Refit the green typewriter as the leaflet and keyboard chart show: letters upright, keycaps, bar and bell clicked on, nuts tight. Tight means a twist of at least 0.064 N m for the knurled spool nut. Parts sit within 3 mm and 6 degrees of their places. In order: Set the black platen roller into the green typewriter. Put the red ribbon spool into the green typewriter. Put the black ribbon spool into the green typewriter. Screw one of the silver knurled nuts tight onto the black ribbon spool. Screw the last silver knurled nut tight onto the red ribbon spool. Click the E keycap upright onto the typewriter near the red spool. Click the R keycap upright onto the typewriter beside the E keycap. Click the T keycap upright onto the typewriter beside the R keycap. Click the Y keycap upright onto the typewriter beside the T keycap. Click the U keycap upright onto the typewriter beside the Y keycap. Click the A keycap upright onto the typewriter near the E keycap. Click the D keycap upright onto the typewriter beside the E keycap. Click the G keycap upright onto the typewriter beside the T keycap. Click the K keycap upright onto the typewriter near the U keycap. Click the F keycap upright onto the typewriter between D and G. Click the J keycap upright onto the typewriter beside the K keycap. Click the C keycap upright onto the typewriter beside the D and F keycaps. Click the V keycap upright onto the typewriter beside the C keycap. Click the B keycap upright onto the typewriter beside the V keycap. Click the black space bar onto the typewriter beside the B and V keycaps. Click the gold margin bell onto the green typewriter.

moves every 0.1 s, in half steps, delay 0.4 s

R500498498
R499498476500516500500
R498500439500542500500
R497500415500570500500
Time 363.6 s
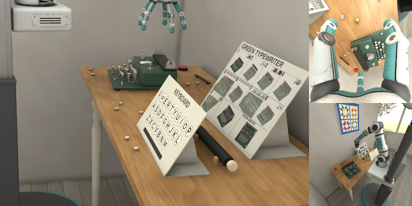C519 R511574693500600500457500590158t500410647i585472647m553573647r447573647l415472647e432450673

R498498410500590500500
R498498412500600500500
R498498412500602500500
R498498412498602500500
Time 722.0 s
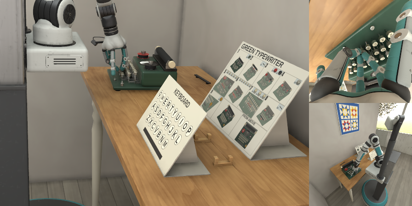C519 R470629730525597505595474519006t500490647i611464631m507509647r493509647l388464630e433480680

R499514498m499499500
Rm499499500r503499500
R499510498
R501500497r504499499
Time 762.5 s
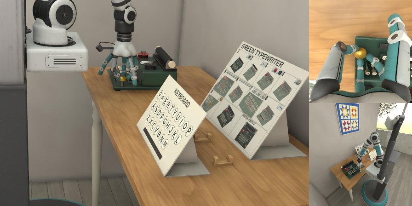C519 R476631703500600499563500578030t500478646i595469643m513519646r486519646l405470643e441478670

R499506498
hold
hold
Rt500506497m498496498r503497498
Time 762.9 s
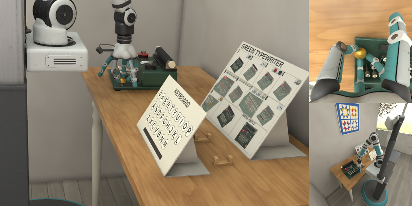C519 R476632703500600499563500578030t500478646i596469642m513519646r486518646l405469642e442479671

R501500497t500509495i498501501m496494497r505495497l502500501
R501502497i497501501l503501501
R499504498i497501502m495494497l504501502
R499504498t500509496i496501502m495493497r504494497l504501502
R499504498t500510496i497501502m494492496r505493497
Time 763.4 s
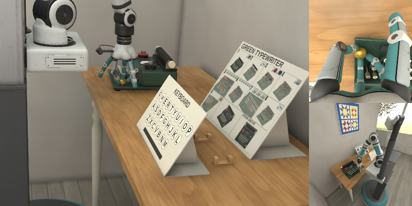C519 R476633703500600499563500578030t500478646i596469642m514519646r486518646l405469642e443479672

Rt500511494i498501501r506492496
Ri498501500
Rm493492496r505493496l501501500
Ri499500500
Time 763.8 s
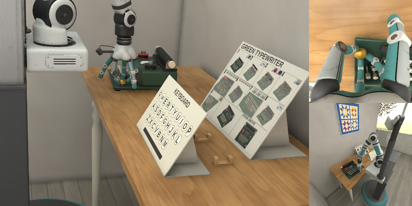C519 R476634703500600500563500578028t500478645i592470644m514518646r487518646l408470644e444480672

Rt500510496m494494497r505494497
R499498498t500508497m495495498r504496498
R499494498t500507497m496496498r503497498
R499492498t500506497m497497498r502498499
R501490497t500505498
Ri501500500l499499500
Rt500503499i503499499m498498499r501499500l497499499
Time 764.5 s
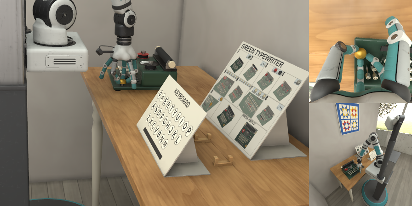C519 R476634703500600500563500578028t500478646i589471645m513518646r487518646l411471645e443480672

R499500498t500501500i505499498m499500500r500499500l496498498
Ri506498497l494498497
Rl496498498
Rt500501500i499500500m500499500r501500500l501500500
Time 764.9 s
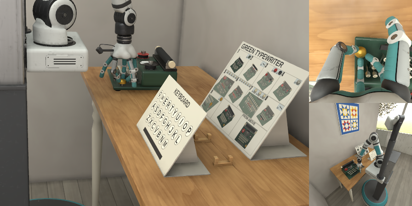C519 R476632703500600500563500578025t500480645i589471645m512517645r488517645l410471645e442479671

R499500498500502500500t500500499i496501502m501500500r500501500l504501502
R499500498500500500500t500499500m501501500
Rr499501500l502501501
R499500498500498500500t500498500m501502500r499502500
Rt500496500m502503500r498503500
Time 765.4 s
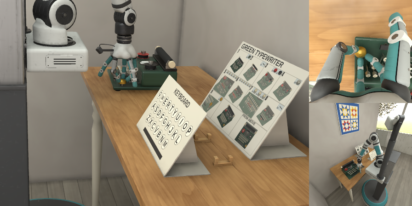C519 R476632703500600500563500578025t500479646i595469642m512517645r488517646l405469642e442479671

R499500498502498499500t500495500m502503500r498503500
Ri506498497r497503500l493498497
Rt500497501i513496492m502502501r498503501l486496492
R499498498500500500500i513496492m502502501r498502501l485495490
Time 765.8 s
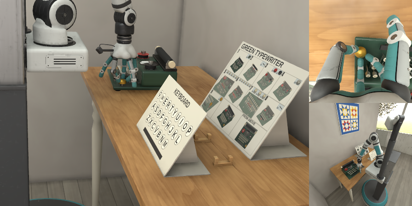C519 R476633703500600499563500578028t500478646i591470644m513518645r487518646l409470644e442479671

R499494498t500497501i512496491m502503501r498503501l489496492
R501472497t500494500i510497492m504506501r496505500l491497492
R504446494t500491500m506508501r494507500l494498494
R516420487t500489500i505499496m507509500r493509500l495499496
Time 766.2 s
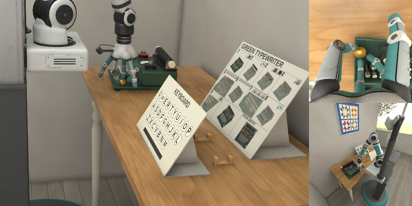C519 R476633703500600500562500579036t500473646i597468641m515521645r485521646l403469641e442479671

R530404479t500489500m507509500r493510500
R541396469t500489500m507510500r493510500
R548396464t500489500i500500499m507510500r493510500
R549406466t500489500m507510500r493510500
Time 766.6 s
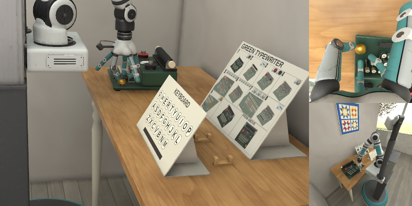C519 R476627703500600500562500579049t500467647i610464632m519526647r481526646l390464632e438477667

R545424468t500489500m507510500r493510500
R538456473t500489500m507510500r493510500
R528484479t500491500i502499498m506508500r494508500
R515498489t500494500i502499498
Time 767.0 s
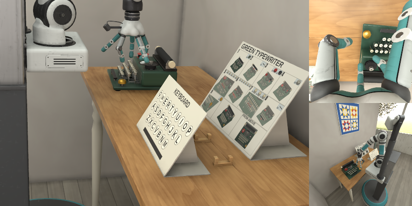C519 R484605697500600501562499579077t500453647i612464630m527537647r473537646l387464629e424473653

hold
hold
Ri504499496
hold
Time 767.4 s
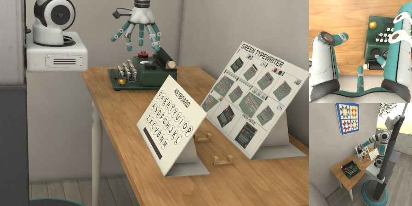C519 R492595692500600500562500579104t500440647i609465633m535549647r465549647l387464629e421473650

hold
R500498496
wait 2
R499500498
hold
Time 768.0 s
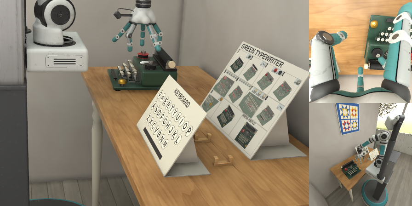C519 R493595691500600500562500579110t500437647i608465633m537551647r463551647l387464629e421473650

hold
hold
hold
hold
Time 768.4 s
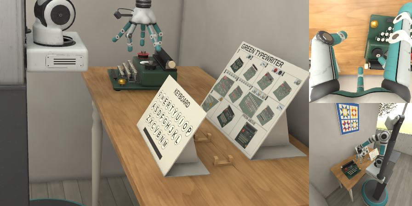C519 R493595691500600500562500579110t500437647i608465633m537551647r463551647l387464629e421473650

hold
hold
hold
hold
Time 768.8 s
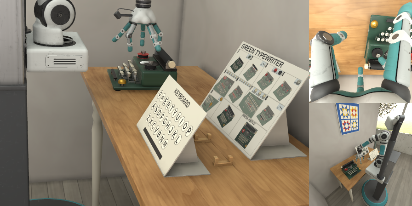C519 R493595691500600500562500579110t500437647i608465633m537551647r463551647l387464629e421473650

done
